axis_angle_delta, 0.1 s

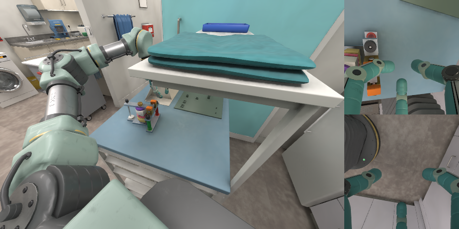R 233 -440 57, 0 0 -100, -3 -100 0, 70, tips 0 -43 147, 38 22 147, -37 21 147. L 494 387 180, 11 -27 -96, 81 -54 24, 29, tips 0 25 146, 18 -10 145, -18 -10 145. Base. Head 34 40. Camera 94 48 482, 63 43 -65, 56 -83 0

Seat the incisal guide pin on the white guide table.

right position: 0.0 0.0 0.0; rotation: 0.92 -0.40 0.06 0.1; gripper: 7.0; thumb: 0.0 0.0 0.0; index: -0.1 0.0 -0.1; middle: 0.0 0.0 0.0
left position: -1.0 3.4 1.0; rotation: 0.80 0.56 0.23 6.2; gripper: 3.3; thumb: 0.0 0.0 0.1; index: 0.3 -0.3 0.2; middle: -0.3 -0.2 0.1
base: 0.0 0.0 0.0
